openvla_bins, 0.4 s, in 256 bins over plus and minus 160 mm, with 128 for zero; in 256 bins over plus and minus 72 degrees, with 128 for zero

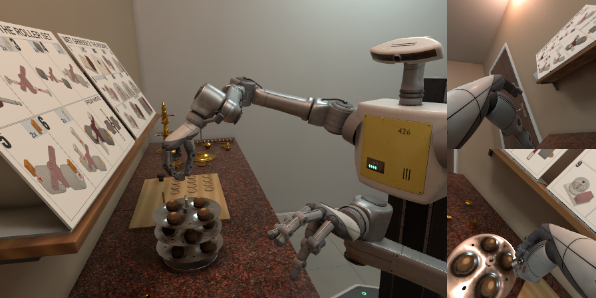R -126 70 926, 5 96 28, -92 15 -36, 15, tips 16 33 134, 25 64 135, 6 63 135, -11 47 60. L 105 178 533, -74 60 -30, 32 71 63, 104, tips 9 10 133, 25 -111 135, 7 -113 136, -11 -44 71. Base. Camera 558, -5 -96 -27

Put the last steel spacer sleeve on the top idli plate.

140 145 101 128 123 126 0 128 128 128 128 128 128 128 128 128 128 128 128 128 128 128 128 128 128 255 128 128 128 128 128 128 128 128 128 128 128 128 128 128 128
